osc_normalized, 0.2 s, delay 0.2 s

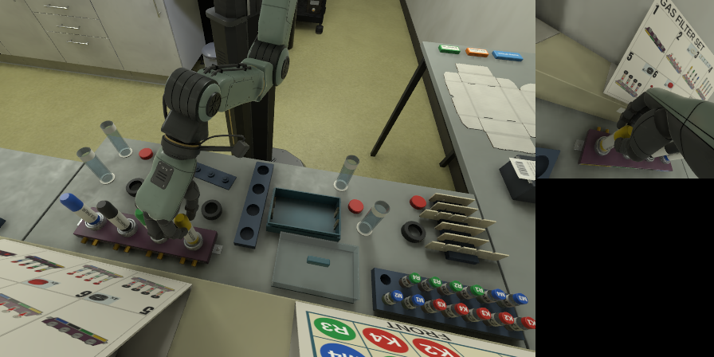R 297 -600 145, -3 -1 -100, 21 -98 1, 18, tips 20 37 148, 31 72 149, 8 77 150, -13 52 67. Base. Camera 572 -648 622, -38 43 -82, 73 68 2

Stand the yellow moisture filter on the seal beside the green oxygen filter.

[0.001, 0.000, -0.002, 0.000, 0.000, 0.000, 0.95, -0.003, -0.029, 0.012, 0.001, 0.010, 0.001, 0.001, 0.013, 0.004, 0.000, 0.000, 0.000, 0.000, 0.000, 0.000]
